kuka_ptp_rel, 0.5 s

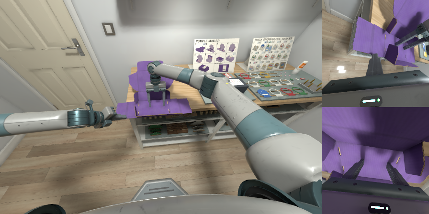R joints 78 9 -85 63 89 -95 53, 655 -29 817, -24 0 -97, 1 -100 0, 88. L joints 83 61 -111 131 33 -39 118, 547 185 838, 51 -46 -73, 20 -76 62, 0. Torso joints 667. Base. Head -6 49. Camera 129 -7 1390, 66 -6 -75, -10 -100 0

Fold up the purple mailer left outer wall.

R: PTP_REL {A1 0.00, A2 -0.02, A3 0.02, A4 -0.06, A5 -0.01, A6 -0.02, A7 -0.04}
R: GRIP(88.1)
L: PTP_REL {A1 -6.47, A2 -5.83, A3 1.36, A4 -7.35, A5 -9.31, A6 0.19, A7 5.67}
